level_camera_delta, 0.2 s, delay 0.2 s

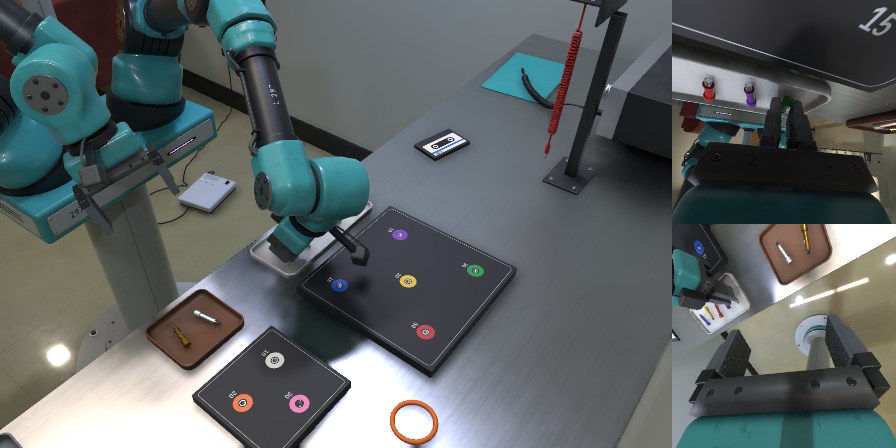R -290 520 637, 35 93 -10, -83 26 -50, 94. L -98 664 693, -45 85 26, -51 0 -86, 11. Camera 1543, -1 66 75, 100 2 0

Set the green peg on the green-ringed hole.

R500500500 L534463494504493468490
